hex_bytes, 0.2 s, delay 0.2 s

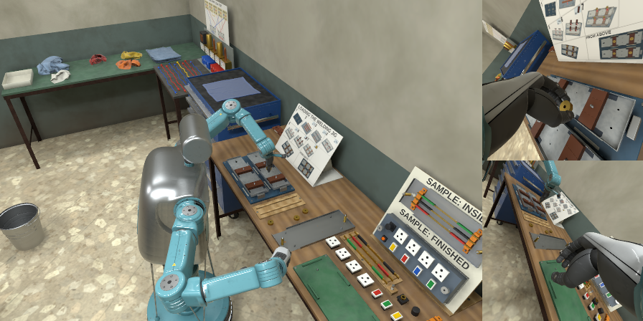R 101 1007 790, 12 97 23, 43 -26 87, 22, tips 15 29 124, 22 65 125, 4 65 125. L 104 1097 1491, 0 100 -1, -7 -1 -100, 18, tips 15 -30 124, 24 -62 125, 6 -64 125. Base. Camera 1198, -2 57 82, 100 4 0

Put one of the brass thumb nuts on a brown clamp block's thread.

800800800800800800C5180080080080080080080080080080B5DE8577FD7F55B7F75800800800800800800800800800800800800
